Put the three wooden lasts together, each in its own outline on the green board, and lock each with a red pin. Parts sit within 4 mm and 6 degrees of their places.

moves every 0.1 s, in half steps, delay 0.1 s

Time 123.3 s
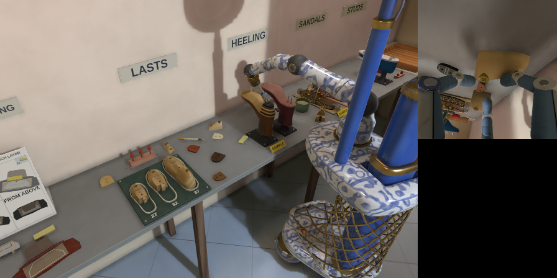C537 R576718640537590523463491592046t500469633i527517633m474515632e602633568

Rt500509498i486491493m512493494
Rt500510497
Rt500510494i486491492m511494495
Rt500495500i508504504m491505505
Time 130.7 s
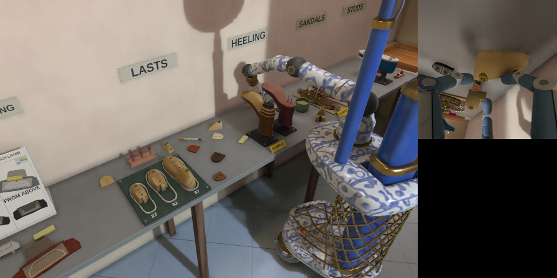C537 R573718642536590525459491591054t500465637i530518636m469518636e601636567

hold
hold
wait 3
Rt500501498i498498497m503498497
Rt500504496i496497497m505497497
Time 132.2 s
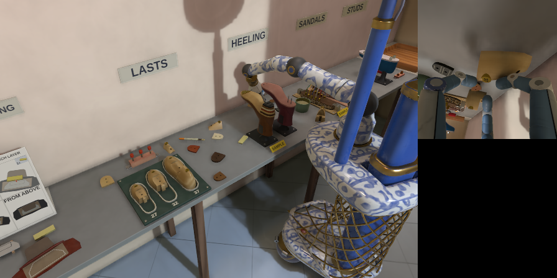C537 R573718642536590525459491591028t500474633i519511629m484509628e601636567

hold
hold
Ri505503502
R500500500
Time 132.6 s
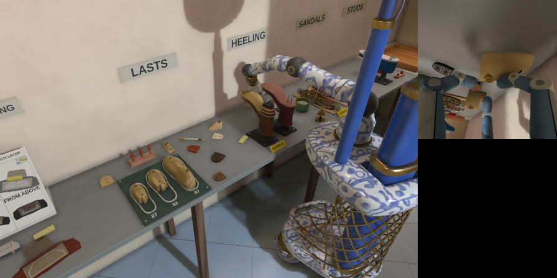C537 R573718642536590525459491591039t500471633i523513631m476514633e601636567

Ri504502502
hold
hold
Ri504501502
hold
Ri504501503
hold
Ri504501503
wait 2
R500500500
hold
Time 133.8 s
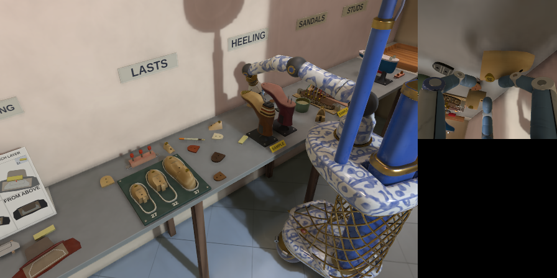C537 R573718642536590525459491591042t500471633i525515632m475515633e601635567

hold
Ri504501502
Rt500497501i508503503m497502501
Rt500494504i512505507m494503505
Rt500494503i513506507
Ri513506507m496502503
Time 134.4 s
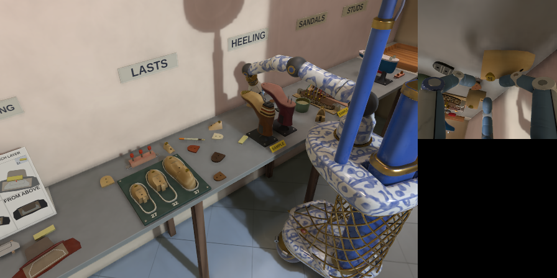C537 R573717642536590525459491591047t500468634i527516633m472516634e601635567

Ri513505507
Ri513505506
Ri514504506
Ri514504505
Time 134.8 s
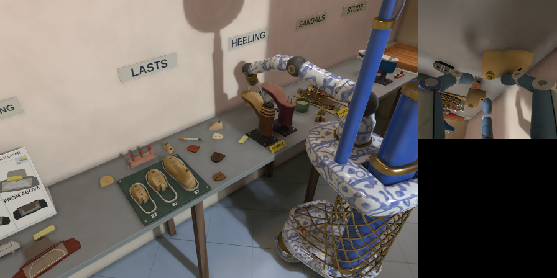C537 R573716642535590525459490591054t500465636i529518637m469518637e601635567

Rt500500501
Rt500499501i514503504
hold
Ri511500504
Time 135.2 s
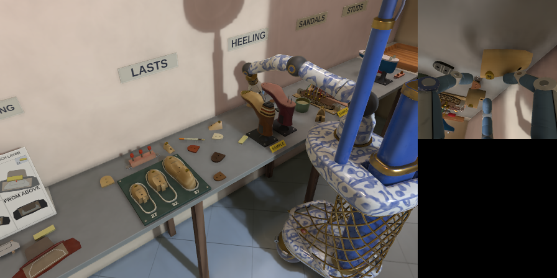C537 R572716642535590526459490591058t500464637i532521638m469518637e601635567

Ri505498501
R502502499i504498501
R502496499i502497500
R503488498i501496500
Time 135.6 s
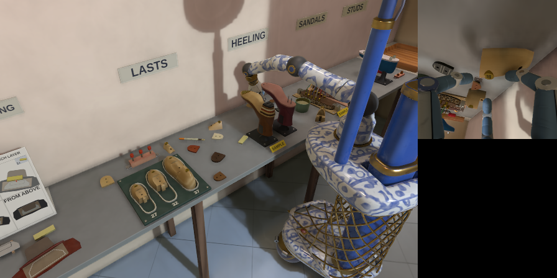C537 R573717642535590525459491591061t500464637i537521640m469518637e601635567

R502484499i499497499
R500486500i494499498
R500492500i493500498
hold
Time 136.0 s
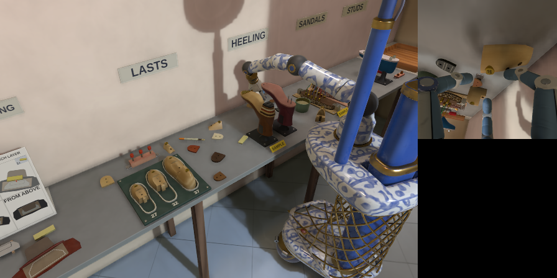C537 R573714642536590525459491591059t500464637i536518639m469518637e601633567

Ri497500499
hold
R500498500
R500490500
R500482500
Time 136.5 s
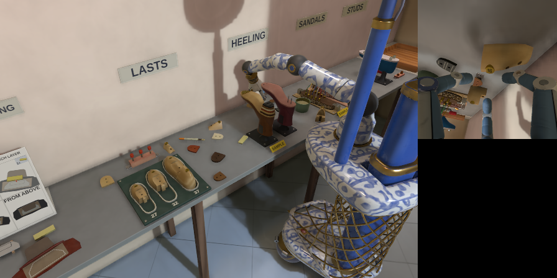C537 R573714642536590525459491591057t500463637i532518638m469518637e601633567

R502482499
R500486500
hold
R500498500
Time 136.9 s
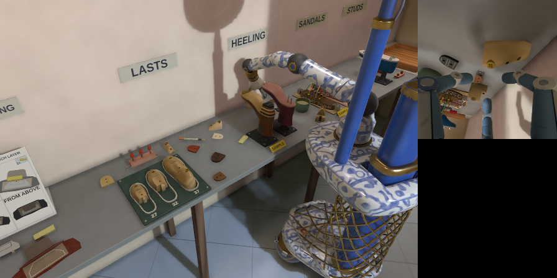C537 R573710642536590525459491591057t500463637i532518638m469518637e601631567

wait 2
Rt500499501i501500501m499501501
Rt500491507i508505506m492505506
Rt500475511i522513511m478513511
Rt500465509i532519509m467519509
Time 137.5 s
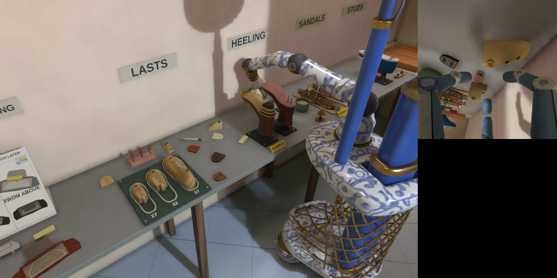C537 R573710642536590525459491591067t500458641i536521641m464521641e601631567

Rt500468503i530517503m470517503
Ri519511499m481511499
Rt500491499i509505498
Rt500494499
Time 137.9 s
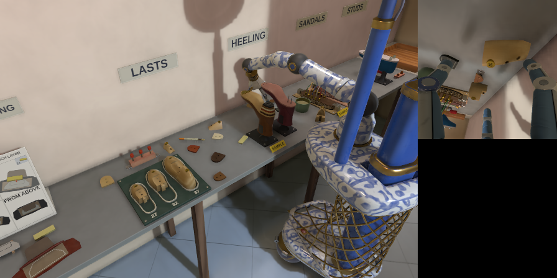C537 R573710642536590525459491591142t500422647i570541647m430540647e601631567

hold
hold
Rt500499499i501501499m499501499
Rt500497498i489494504m511494504
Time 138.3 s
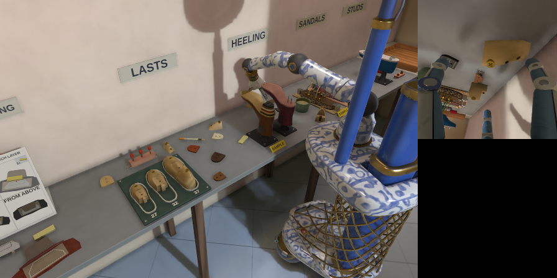C537 R573710642536590525459491591142t500418647i571541647m429541647e601631567

Ri489494504
Rt500499499i489494504m511494504
Ri489494503m511494503
Rt500501500i489493502m511494502
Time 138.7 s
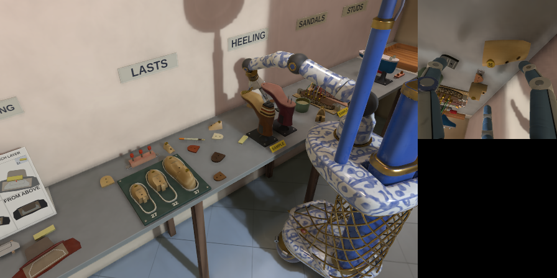C537 R573710642536590525459491591133t500415645i561535651m440535651e601631567

Rt500502500i489493502m511493502
Rt500503500i489493501m511493501
Rt500504501i489494501m511493501
Rt500505501i489494500m511494500
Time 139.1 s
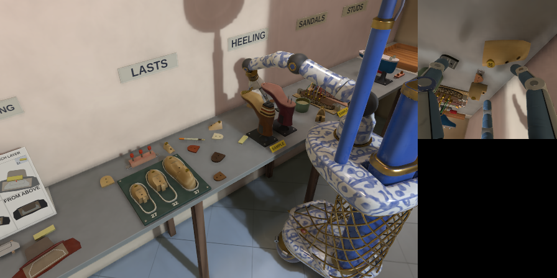C537 R573710642536590525459491591111t500418645i547527653m453527653e601631567

Rt500507502i489494500m511494500
Rt500507501i489494499m511494499
R503500501501502502500t500508501i489494499m511494499
R509498504503510505500t500508500i489494498m511494498
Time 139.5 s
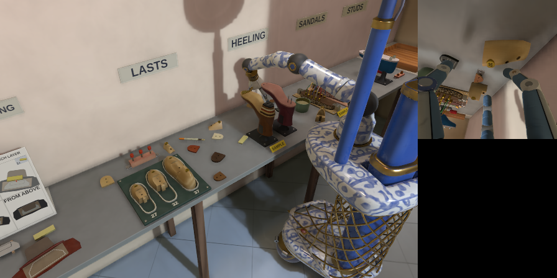C537 R573710642536590525459491591086t500426647i535520653m466520653e601631567

R517496506505518509500t500507500i490494498m511494498
R524496509508528514500t500503500i490494498m510494498
R529496511509538520500i490494497m509494497
R532496511511548524500i492495497m507496497
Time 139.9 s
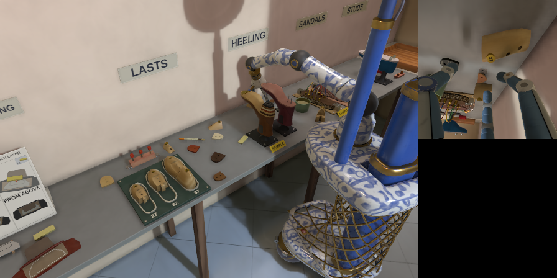C537 R577710643533592524476484596063t500433647i523513650m478513651e604628567

R533494513512556525500
R532494511512560528500i497498498m504498498
R532496511510564529500
R532494511509564527500
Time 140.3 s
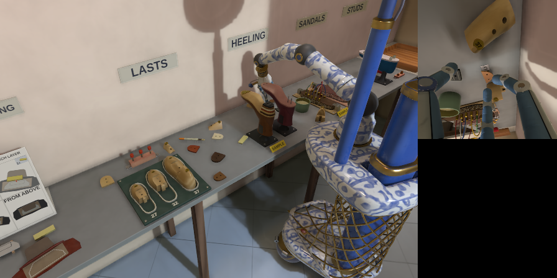C537 R584709646523595520522475594053t500433647i516509647m484509648e609621569

R530496512508564526500
R528496512505566525500
R529496511502566524500
R527496510502566524500
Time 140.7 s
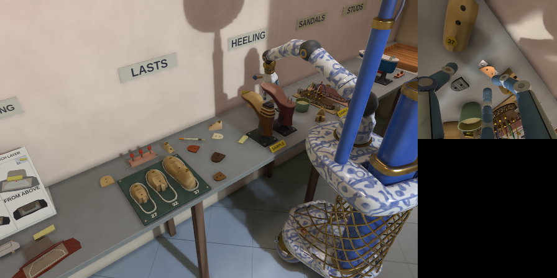C537 R590708648513598515569480570052t500433647i515509647m485509647e615617570

R528496509500566523500
R528496509497566523500
R528498512497566523500
R527498510496566521500
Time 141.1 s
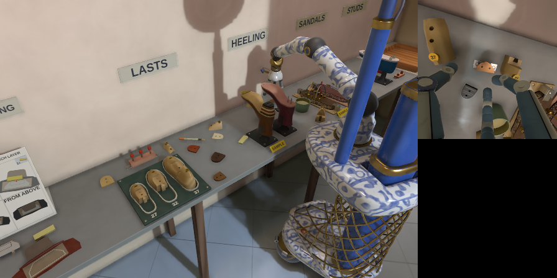C537 R596707650503599511596495527052t500433647i515509647m485509647e620615572

R529498511493566520500
R529498511490566519500
R529500511489566518500
R532502511487566517500
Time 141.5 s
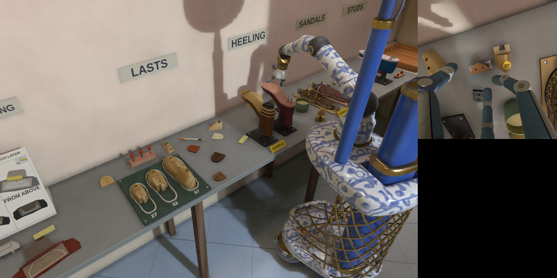C537 R601707652492599506597510476052t500433647i515509647m485509647e625615575

R532502511487564517500
R532504511486560515500
R529506511486554512500
R525510511487544510500
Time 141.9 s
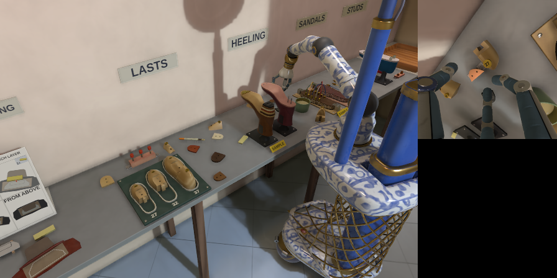C537 R608708655482598502573515434052t500433647i515509647m485509647e631617578

R523514508489536509500
R515516505492528507500
R508514502495520503500
R503508501497510502500
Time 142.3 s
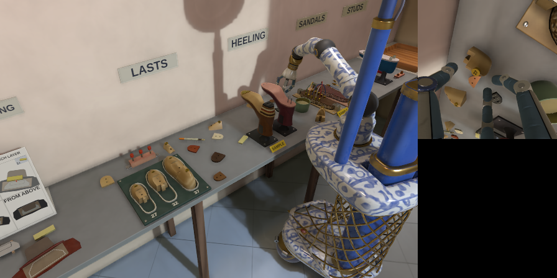C537 R612711656476597500552512415052t500433647i515509647m485509647e635621581

R500502500
R500500500500500500500
hold
hold
R496508500
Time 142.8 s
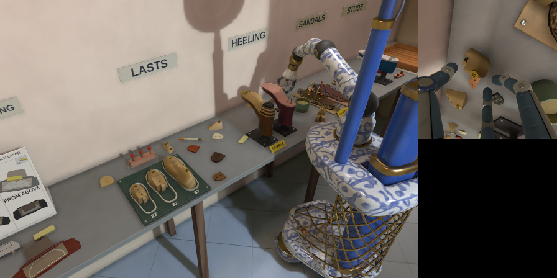C537 R612712656476597500551512415052t500433647i515509647m485509647e635622581

R493520500
R494528501500498500500
R498532501
R500530500
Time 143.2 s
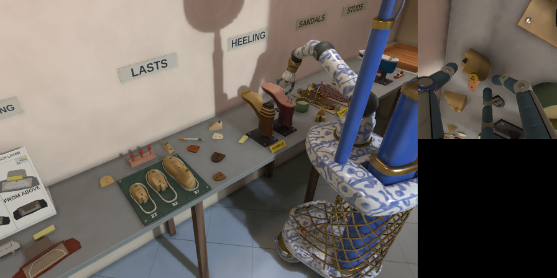C537 R611716656476597499551512415052t500433647i515509647m485509647e634625582

R500526500
R500518500
R502512499
R502508499
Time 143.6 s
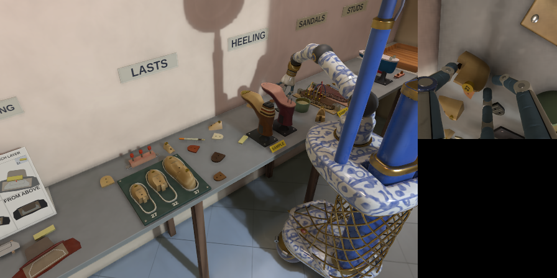C537 R611721656476597499551512415052t500433647i515509647m485509647e634628583

R500502500
hold
hold
Rt500510500i497498500m503498500
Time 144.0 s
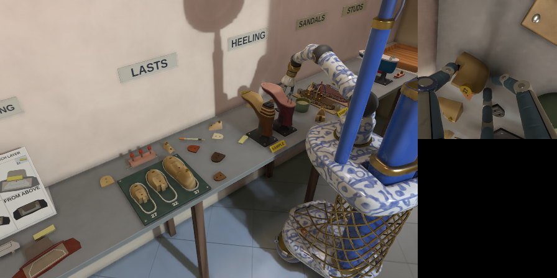C537 R611722656476597499551512415052t500433647i515509647m485509647e634628583

Rt500512500i495497500m505497500
Rt500511500m505497500
Rt500502500i495497500m505497500
Rm505497500
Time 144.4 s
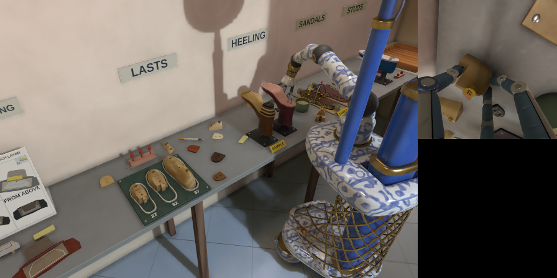C537 R611722656476597500551512415039t500443647i512507647m489506647e634628583

Ri500499499m505497499
Rt500503500i498498499m502499499
Rt500515499i487492492m512493492
Rt500526497i476486483m522487483
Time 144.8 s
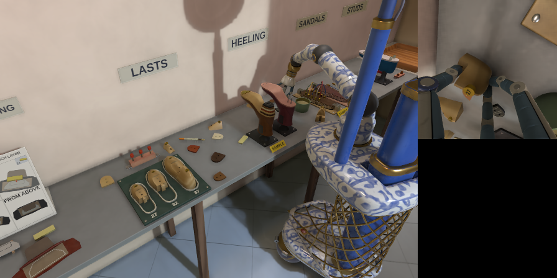C537 R611722656476597500551512415036t500442647i510506647m493505647e634628583

Rt500533494i470482474m528482474
Rm528482474
hold
hold
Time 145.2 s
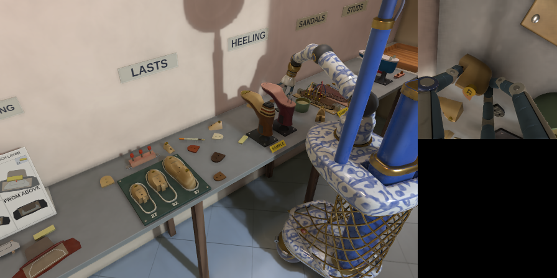C537 R611722656476597500551513415033t500443647i507507646m496505645e634628583

Rm526482476
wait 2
R500482500
R502460499
R504438495
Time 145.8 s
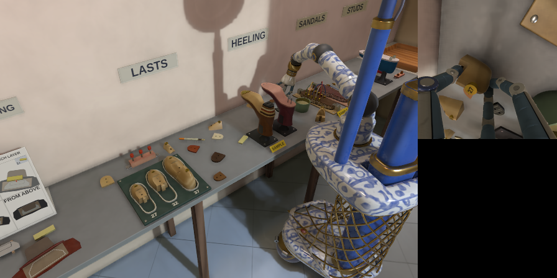C537 R611718656476597500551512415033t500443647i507507646m496505645e634625582

R507422492
R509404488
R512392484
R514384480
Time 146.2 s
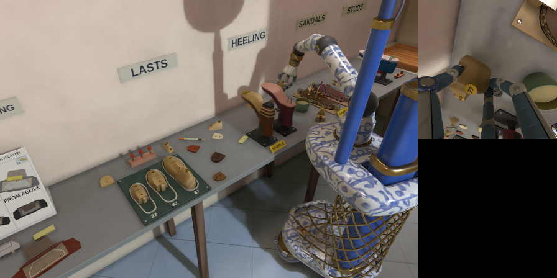C537 R613701654476597500551513415033t500443647i507507646m496505645e635616579

R517380478
R517378478
R516382479
R514390480
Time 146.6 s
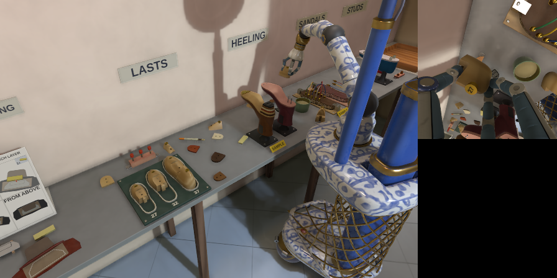C537 R616675649476597500551513415033t500443647i507507646m496505645e637602571

R515402482
R513418486
R509432488
R507450492
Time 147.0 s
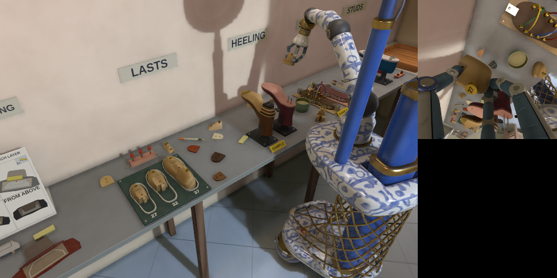C537 R619656646476597500551512415033t500443647i507507646m496505645e639595565

R505462493
R502480496
hold
hold
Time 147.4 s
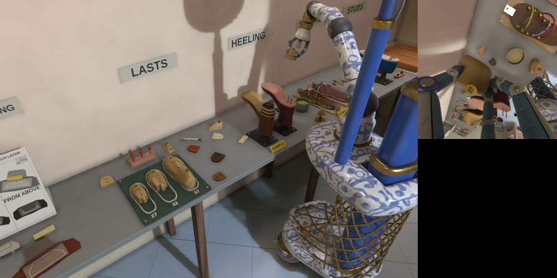C537 R620649644476597499551512415033t500443647i507507646m496505645e640593564

hold
B499503500
B497508500
B495514500
B494520500
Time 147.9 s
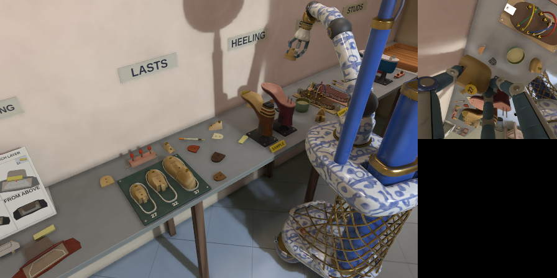C537 R619649644476597499551512415033t500443647i507507646m496505645e639594563

B492526500
B490530500
B489534500
B488538500
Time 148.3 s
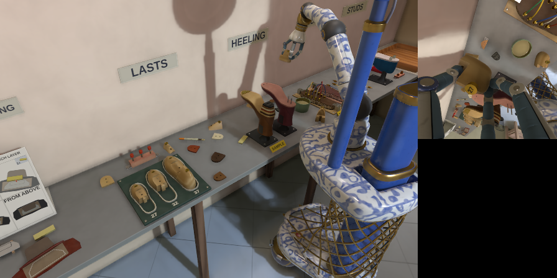C537 R609649637476597499552512415033t500443647i507507646m496505645e630594557

B487541500
B486544500
B485545500
B485546500
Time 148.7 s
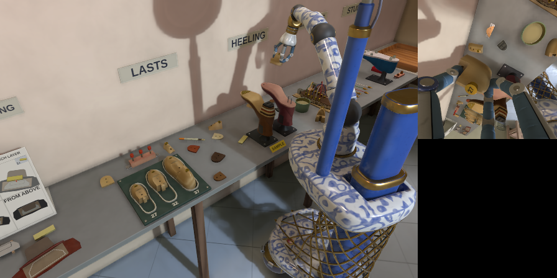C537 R594649627476597499552512415033t500443647i507507646m496505645e614594546

B485546500
B485546500
B485544500
B486542500
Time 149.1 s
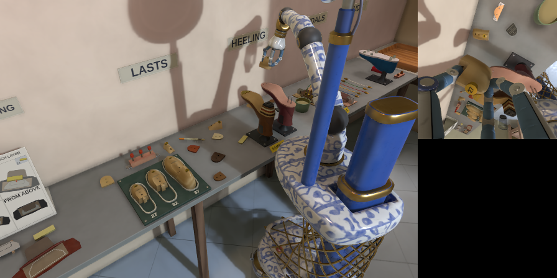C537 R576649615476597499552512415033t500443647i507507646m496505645e597594534

B488539500
B489535500
B490531500
B491527500
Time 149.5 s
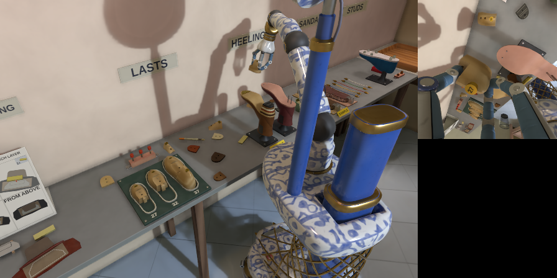C537 R561649604476597499552512415033t500443647i507507646m496505645e582593524

B493522500
B495516500
B497510500
hold
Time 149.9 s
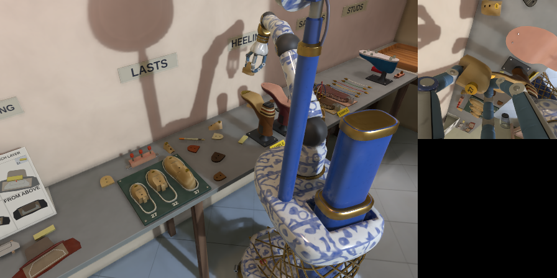C537 R553649598476597499552512415033t500443647i507507646m496505645e573593518

hold
hold
hold
hold
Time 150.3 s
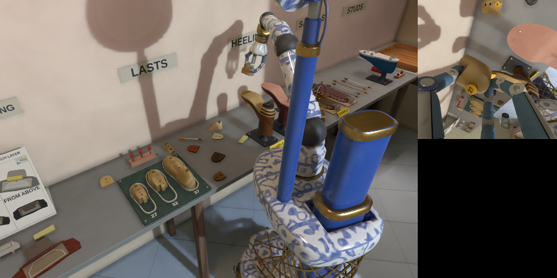C537 R552649598476597499551512415033t500443647i507507646m496505645e573594517

R488504484503492501500
R477508467504482500500
R465510451506472499500
R456516440509462499500
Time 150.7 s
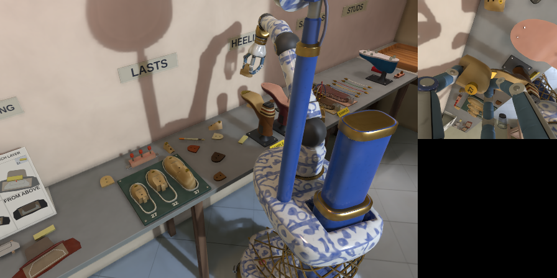C537 R549650594476597499557513419033t500443647i507507646m496505645e572590514

R447518429513450499500
R441520421516442500500
R440520419516436500500
R442520423515432498500
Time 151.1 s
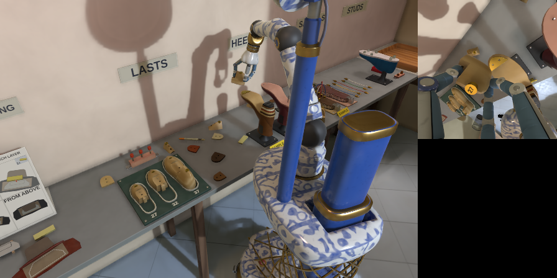C537 R538655580477597500582520446033t500443647i507507646m496505645e570581501

R444520426515432498500
R446520430516432500500
R449518432516432500500
R453516435515432498500
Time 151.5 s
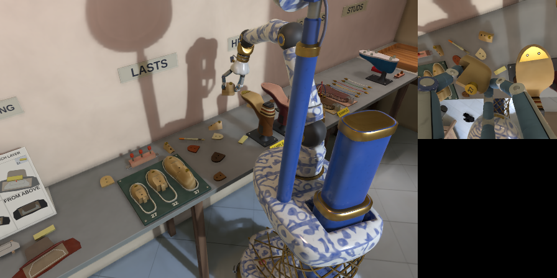C537 R525660563478597501597522496032t500443647i507507646m496505645e570576491

R452516438513434499500
R453516439513434499500
R454516441515432498500
R455516443515432498500
